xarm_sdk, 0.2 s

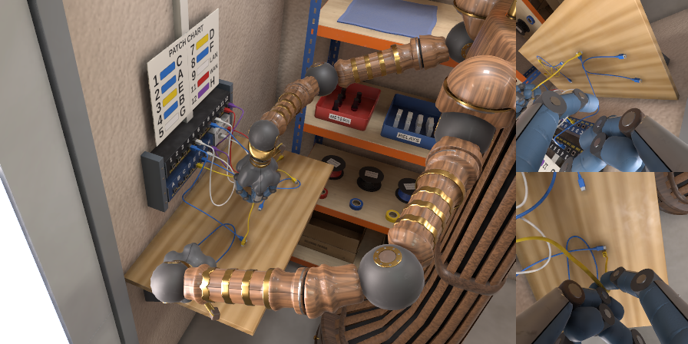R 576 237 230, 10 -14 -99, -44 88 -17, 0, tips 0 20 150, 11 0 177, 0 -24 107, -8 0 178. L 610 560 264, 13 -67 -73, -14 72 -68, 0, tips 0 -21 149, 20 0 179, 0 24 105, -20 0 179. Base. Camera 266 1226 1254, 22 -72 -66, -94 -34 5
right.set_servo_cartesian([575.7, 236.6, 230.3, -170.2, 1.4, -153.1])
right.set_gripper_position(0)
right.move_thumb(0.0, 20.0, 149.6)
right.move_index(10.6, 0.3, 177.4)
right.move_middle(0.1, -23.5, 107.2)
right.move_ring(-7.9, 0.0, 177.6)
left.set_servo_cartesian([609.9, 560.4, 263.5, -136.9, 0.0, -168.9])
left.set_gripper_position(0)
left.move_thumb(0.0, -20.6, 148.7)
left.move_index(19.7, 0.1, 179.0)
left.move_middle(0.0, 24.0, 104.9)
left.move_ring(-19.8, -0.1, 178.5)
base.move(0.0, 0.0, 0.0)

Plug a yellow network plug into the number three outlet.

right.set_servo_cartesian([575.8, 236.5, 230.2, -170.2, 1.4, -153.1])
right.move_thumb(0.0, 25.9, 140.5)
right.move_index(9.9, 0.3, 177.1)
right.move_middle(0.1, -25.7, 112.5)
right.move_ring(-7.1, 0.0, 177.7)
left.set_servo_cartesian([609.1, 548.6, 254.3, -136.4, 0.0, -169.4])
left.move_thumb(0.0, -25.6, 140.7)
left.move_index(19.6, 0.1, 179.0)
left.move_middle(0.0, 25.3, 110.6)
left.move_ring(-20.0, 0.0, 178.6)
base.move(0.1, 0.0, 0.0)
